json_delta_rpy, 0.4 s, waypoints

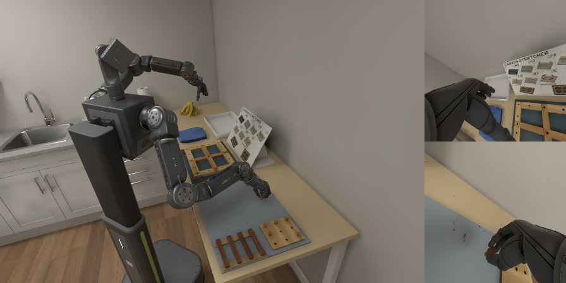R 268 -566 916, 0 -1 -100, 51 -86 1, 9, tips 13 29 103, 20 50 105, 5 51 105, -8 35 47, -18 35 43. L 550 -91 1277, 0 0 -100, -100 0 0, 81, tips 13 10 103, 18 -89 104, 3 -90 105, -11 -90 102, -24 -88 86. Base. Camera -522 -829 1682, 73 48 -48, 50 -86 -8

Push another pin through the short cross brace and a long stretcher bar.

{"right": {"position": {"x": 56.0, "y": 165.3, "z": -1.2}, "rotation": {"roll": 0.5, "pitch": -0.2, "yaw": 26.8}, "grip": 0.00, "thumb": {"thumb_x": 0.8, "thumb_y": 8.4, "thumb_z": -2.8}, "index": {"index_x": -1.0, "index_y": -5.8, "index_z": -1.9}, "middle": {"middle_x": -0.1, "middle_y": -4.6, "middle_z": -1.9}, "ring": {"ring_x": -0.1, "ring_y": 0.2, "ring_z": -0.1}, "little": {"little_x": 0.4, "little_y": -0.4, "little_z": 0.2}}}
